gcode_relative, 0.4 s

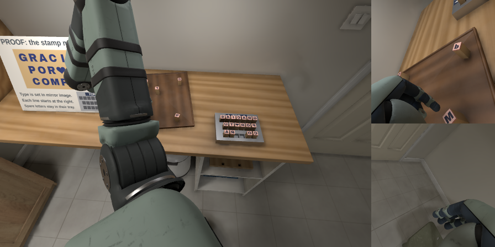R 398 -339 203, 0 0 -100, 94 -35 0, 81, tips 13 -10 103, 18 89 104, 3 90 105, -11 90 102. L 181 524 65, 0 1 -100, -99 -14 0, 14, tips 13 -21 104, 13 -58 105, 5 -37 62, -8 -34 55. Base. Head 58 54. Camera 90 62 581, 31 49 -81, 85 -53 0

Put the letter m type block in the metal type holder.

T2 G91 G1 X3.0 Y-0.4 Z-20.3 A0.0 B0.0 C0.0 S15.1
